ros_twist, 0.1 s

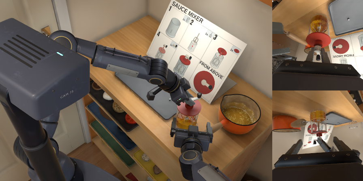R 446 -167 152, 85 36 -37, -39 92 0, 110. L 539 -117 160, 41 -46 -79, 75 66 0, 23. Base. Camera -186 -328 1065, 55 34 -76, 53 -85 0

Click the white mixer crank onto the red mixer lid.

right_twist: {linear: {x: 0.000, y: 0.000, z: 0.000}, angular: {x: 0.00, y: 0.00, z: 0.00}}
right_gripper: {position: 0.110}
left_twist: {linear: {x: 0.001, y: -0.001, z: -0.025}, angular: {x: 0.00, y: 0.00, z: 0.00}}
left_gripper: {position: 0.000}
cmd_vel: {linear: {x: 0.000, y: 0.000}, angular: {z: 0.00}}
